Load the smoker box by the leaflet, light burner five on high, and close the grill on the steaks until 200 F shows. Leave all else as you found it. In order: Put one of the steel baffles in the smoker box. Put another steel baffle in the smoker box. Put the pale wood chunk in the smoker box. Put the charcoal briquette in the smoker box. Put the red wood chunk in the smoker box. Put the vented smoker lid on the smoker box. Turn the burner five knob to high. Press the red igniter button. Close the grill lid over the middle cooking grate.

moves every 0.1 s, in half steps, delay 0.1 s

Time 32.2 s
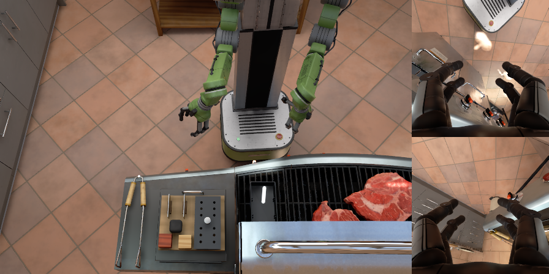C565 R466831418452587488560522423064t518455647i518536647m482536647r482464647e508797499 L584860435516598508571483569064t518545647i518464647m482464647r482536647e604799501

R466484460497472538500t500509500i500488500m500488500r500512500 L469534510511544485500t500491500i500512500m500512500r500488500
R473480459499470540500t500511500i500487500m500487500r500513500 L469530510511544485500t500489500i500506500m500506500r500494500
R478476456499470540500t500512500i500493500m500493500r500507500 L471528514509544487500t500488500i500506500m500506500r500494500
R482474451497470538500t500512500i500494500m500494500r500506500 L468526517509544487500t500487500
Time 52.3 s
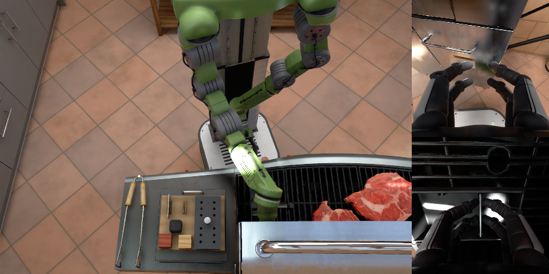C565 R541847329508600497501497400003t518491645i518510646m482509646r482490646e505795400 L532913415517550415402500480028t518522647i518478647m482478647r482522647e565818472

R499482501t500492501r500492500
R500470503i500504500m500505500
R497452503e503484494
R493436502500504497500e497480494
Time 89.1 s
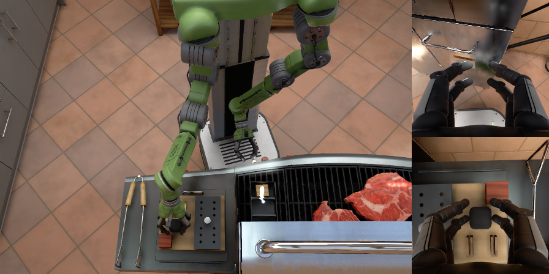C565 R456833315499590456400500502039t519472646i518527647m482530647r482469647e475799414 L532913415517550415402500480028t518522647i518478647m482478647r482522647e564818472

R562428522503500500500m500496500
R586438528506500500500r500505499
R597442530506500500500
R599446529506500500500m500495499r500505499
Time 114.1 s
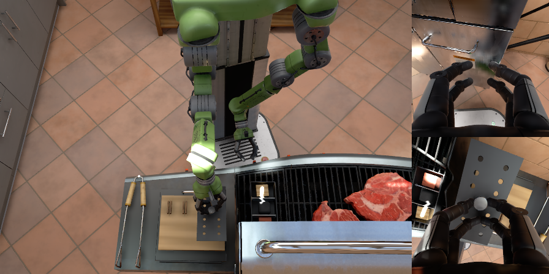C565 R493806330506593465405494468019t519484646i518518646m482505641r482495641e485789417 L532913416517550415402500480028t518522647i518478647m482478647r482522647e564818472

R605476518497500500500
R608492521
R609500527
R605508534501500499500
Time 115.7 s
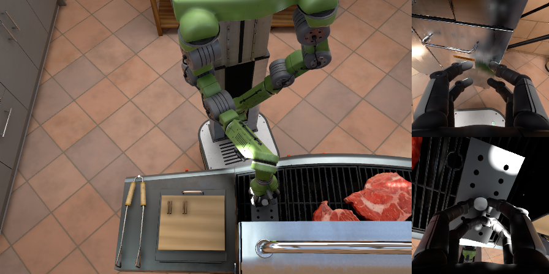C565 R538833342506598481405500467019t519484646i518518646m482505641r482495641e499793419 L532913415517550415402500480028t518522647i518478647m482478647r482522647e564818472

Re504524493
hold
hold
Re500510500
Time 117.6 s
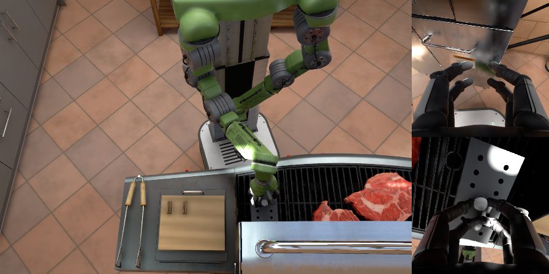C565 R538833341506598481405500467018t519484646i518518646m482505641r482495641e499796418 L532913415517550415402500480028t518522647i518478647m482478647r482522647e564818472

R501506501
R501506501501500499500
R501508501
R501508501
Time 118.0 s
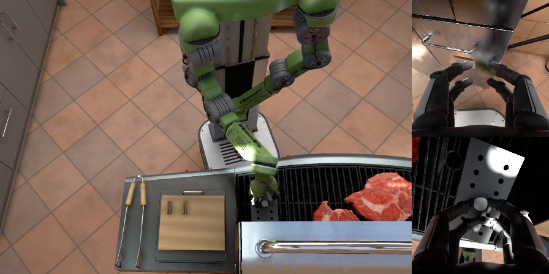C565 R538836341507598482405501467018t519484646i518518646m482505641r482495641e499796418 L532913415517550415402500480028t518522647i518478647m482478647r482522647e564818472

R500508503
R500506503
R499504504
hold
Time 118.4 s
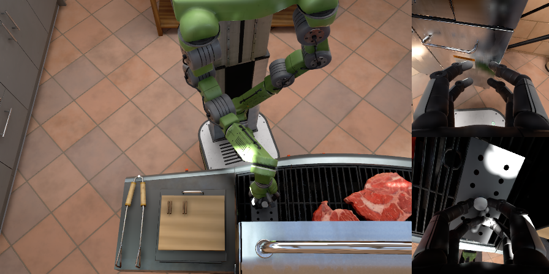C565 R538838341507598482405501467019t519484646i518518646m482505641r482495641e499797418 L532913415517550415402500480028t518522647i518478647m482478647r482522647e564818472

hold
Rt500520491i500470485m500484492r500516492e500498500 L500484497493500499500e510506501
R500502503t500509497i500485495m500493497r500507497 L500466492484500496500
Rt500499500i500500501m500500499r500501500 L502448486474500495500
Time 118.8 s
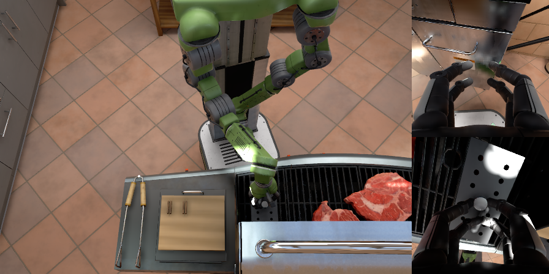C565 R538838341507598481405501467019t519483646i518518646m482506642r482495642e499797419 L532910414517546413402500480028t518522647i518478647m482478647r482522647e565818472

Ri500501500m500501500r500499500 L504434481466500493500
Rt500499500i500501500m500501500r500499500 L503424479461500492500
Rt500498500i500501500m500501500r500498500 L502422477460500490500
Rt500496500i500503500m500503500r500497500 L502424477461500492500
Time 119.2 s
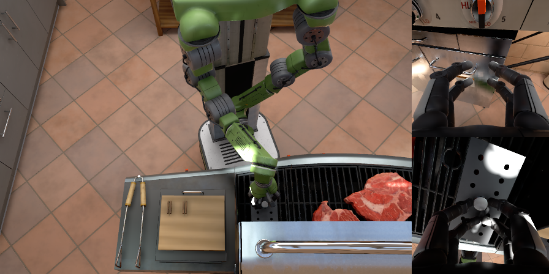C565 R538838341507598481405501467024t519481647i518521647m482508642r482493642e499797419 L532895410519523404402500481028t518522647i518478647m482478647r482522647e565817472

R499496501t500490499i500510499m500514502r500485502 L501428479463500493500
R499482501t500487500i500513499m500521504r500478504 L502444486470500494500
R501464501t500491500i500509499m500519503r500481503 L501462490477500495500
R500440500i500504500m500513502r500488502e507478487 L501478496
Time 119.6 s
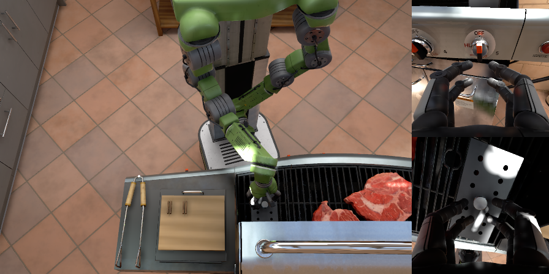C565 R538835341507598481405501467048t519468646i518532646m482526645r482474646e499796418 L533883406519502402402500481028t518522647i518478647m482478647r482522647e563817471

R497420497500500503500r500494501e509468481
R491404489495498509500
R485396481491494516500r500498500
R482392475488492522500
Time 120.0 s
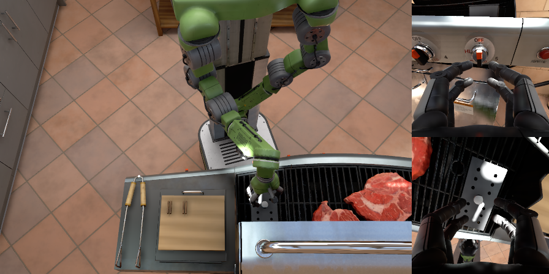C565 R536817339502598478406495466049t519467646i518533647m482532646r482468647e502787414 L533881406519500402402500481028t518522647i518478647m482478647r482522647e562817471

R479390473488490522500
R478392471487490523500
R473392470487490523500e520448472
R470394470485492522500e519452471
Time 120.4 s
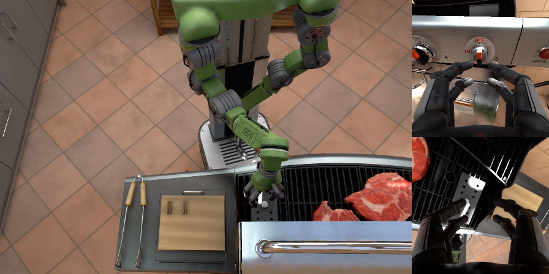C565 R531795332489595469411477460049t519467646i518533647m482532646r482467646e506775409 L533881406519500402402500481028t518522647i518478647m482478647r482522647e562817471

R466394469485492522500e517454472
R463400469487490523500e512450475 Le524516500
R459400468487490523500
R456402468485490522500
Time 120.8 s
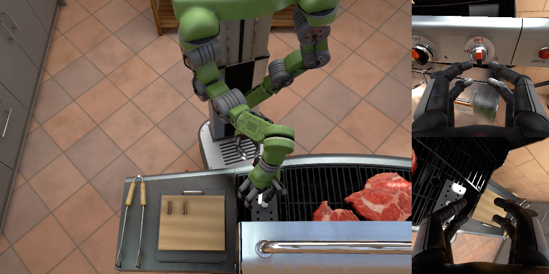C565 R523774325477589460419460458049t519467646i518533647m482532646r482467646e508765403 L533882406519500402402500481028t518522647i518478647m482478647r482522647e565819472

R452402467485492522500e503462476
R448406468485492522500e499462477 Le499500499
R446408467485490522500e498464479
R445408465485490522500e498470476
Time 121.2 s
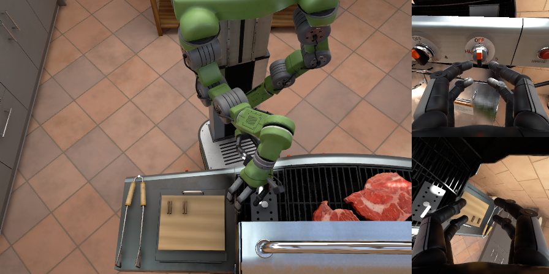C565 R512754317467580450429444457049t519467646i518533647m482532646r482467646e508756398 L533881406519500402402500481028t518522647i518478647m482478647r482522647e565818472

R446408467485490522500e495466476
R446406467485490522500e492468476 Le506504500
R448408465485490522500
R446408464484490523500
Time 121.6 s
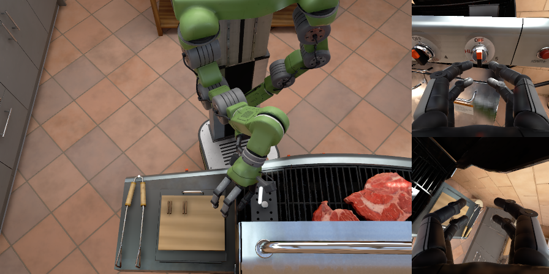C565 R501735309459570441442431458049t519467646i518533647m482532646r482467646e507749393 L533882406519500402402500481028t518522647i518478647m482478647r482522647e565819472

R446406467484490523500
R446408467484490520500
R446408467484490520500
R445408465484490523500
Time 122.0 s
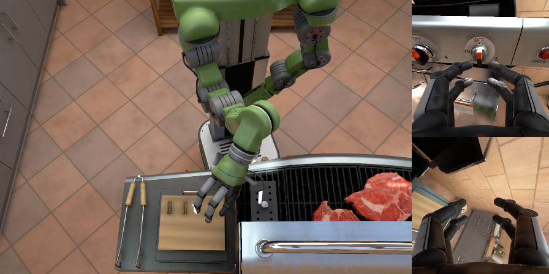C565 R489715301454557432456419462049t519467646i518533647m482532646r482467646e504742387 L533881406519500402402500481028t518522647i518478647m482478647r482522647e565819472

R448408465484490523500
R448408465482490522500
R448408465484490520500
R449412467485490522500
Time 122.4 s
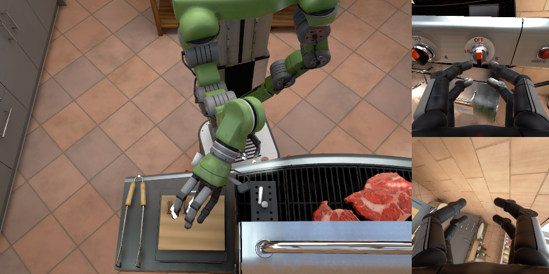C565 R478696293450543424471410468049t519467646i518533647m482532646r482467646e499733382 L533881406519500402402500481028t518522647i518478647m482478647r482522647e565819472

R454420471487490520500
R465438479488492516500
R478458485491494510500
R490478493
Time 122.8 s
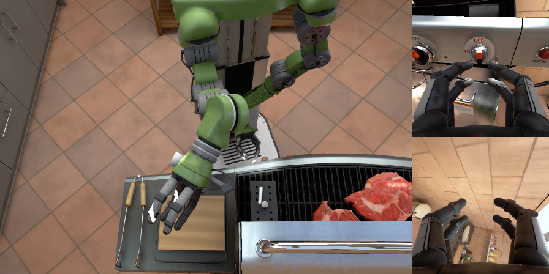C565 R470683288450532419483405472049t519467646i518533647m482532646r482467646e495727380 L532881406519500402402500481028t518522647i518478647m482478647r482522647e565819472

hold
hold
hold
hold
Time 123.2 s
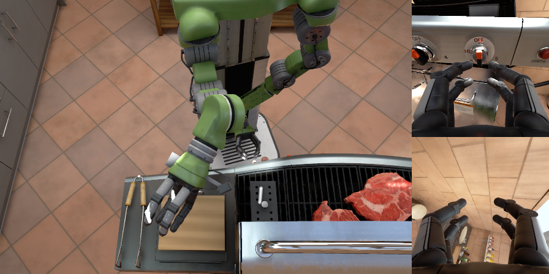C565 R469682288450531419484405473049t519467646i518533647m482532646r482467646e494727380 L533881406519500402402500481028t518522647i518478647m482478647r482522647e565819472

hold
R504498504
hold
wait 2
L505494486487500502500
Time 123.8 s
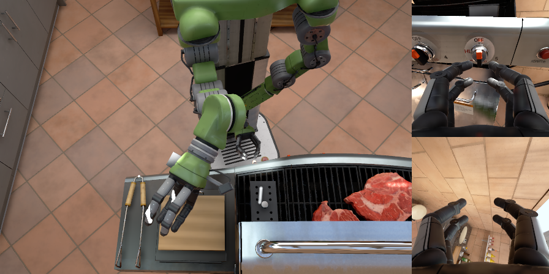C565 R470682288451531419484405473049t519467646i518533647m482532646r482467646e494727380 L533881406519500402402500481028t518522647i518478647m482478647r482522647e565819472

L510490468479502505500
L512488457478502504500
L512488454483500504500e498516485
L510488463490500502500
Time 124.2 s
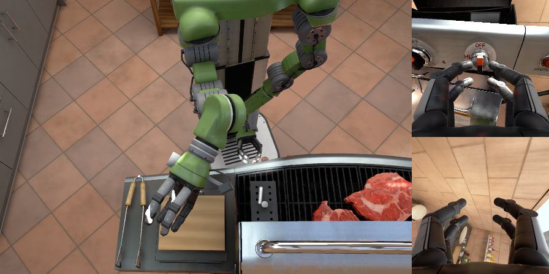C565 R470682288451531419484405473049t519467646i518533647m482532646r482467646e494727380 L534879399519488402402495482028t518522647i518478647m482478647r482522647e562821469

R502498504 L507490474
L504492487
hold
hold
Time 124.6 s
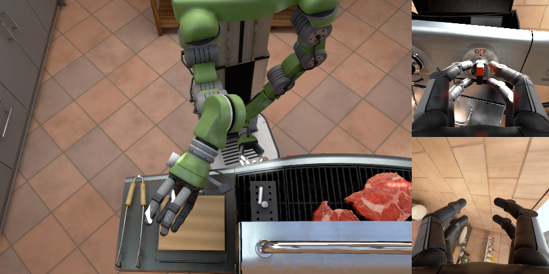C565 R470682288451531419484405473049t519467646i518533647m482532646r482467646e494727380 L536878394519486403402494482028t518522647i518478647m482478647r482522647e564822468

L500500503
Lt500497500i500503500m500503500r500497500
Lt500495500i500505500m500505500r500495500
Lt500495500i500505500m500505500r500495500
Lt500495500i500505500m500505500r500495500
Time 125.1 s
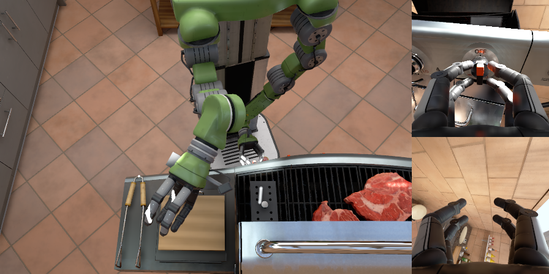C565 R470682288451531419484405473049t519467646i518533647m482532646r482467646e494727380 L535878394519486403402494482021t518518647i518481647m482481647r482519647e564822468

Lt500495500i500501500m500505500r500495500
Lt500495500i500499500m500505500r500495500
Lt500499500i500499500m500505500r500495500
Lt500496498i500508498m500506498r500495498
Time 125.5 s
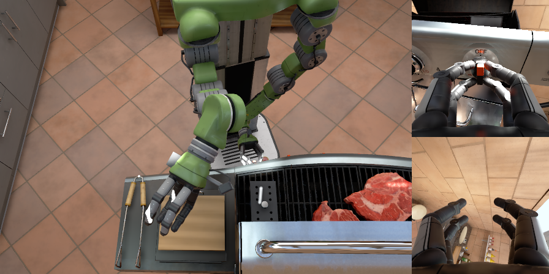C565 R470682288451531419484405473049t519467646i518533647m482532646r482467646e494727380 L535878394519486403402494482016t518513647i518482647m482486647r482512647e563822468

L501500501499500504500t500493497i500512496m500509496r500492496
L501500501495504523500i500512496m500510495r500491496
L500500500490508546500t500492497i500513495m500511495r500490496
L500500500485510573500t500491496i500514494m500512494r500489495
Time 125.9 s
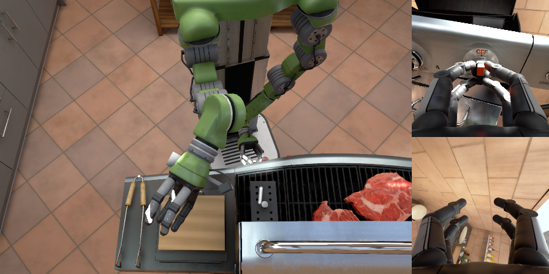C565 R470682288451531419484405473049t519467646i518533647m482532646r482467646e494727380 L536878394518485403404478485013t519513646i518484646m482487646r482511646e564823468

L500500500482514593500t500490496i500514495m500513494r500488495
L500500500480516604500t500490496m500516493r500488494
L501500501480516607500t499489495i500512495m500518492r500487494
L500500500480516610500t499488495i500514494m500519491e506504500
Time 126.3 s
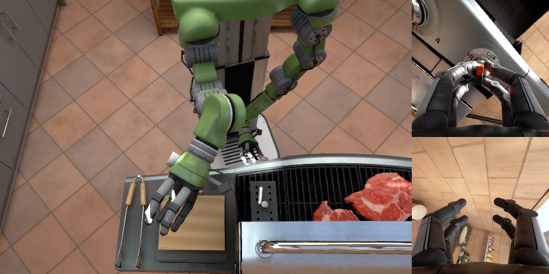C565 R470682288451531419484405473049t519467646i518533647m482532646r482467646e494727380 L536878394518485403440420501009t519512646i518488646m482487646r482510645e567825469

L500500500482514605500t499487494i500515493m500520490r500486493
L500500500484512591500i500516493m500521490r500485493
L499500499487510573500t500485493i500517492m500523489r500484492
L497500500492506544500r500482492
